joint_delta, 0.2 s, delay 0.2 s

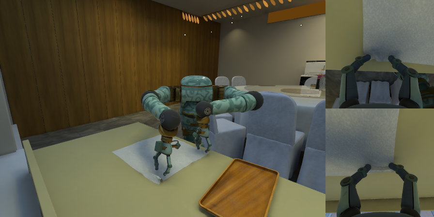R joints 104 23 -104 51 86 -80 -15, 589 -189 821, 18 -19 -97, 72 70 0, 29, tips 0 -20 96, 0 20 97. L joints 102 15 -94 90 -88 87 -61, 427 -21 817, 0 1 -100, -72 -69 -1, 28, tips 0 20 97, 0 -20 96. Torso joints 233. Camera 1083 -163 1152, -97 -4 -24, -3 100 -1

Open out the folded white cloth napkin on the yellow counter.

R485492501472494515480499t500500501i500500500 L491499494499491492500501t500501499i500500500
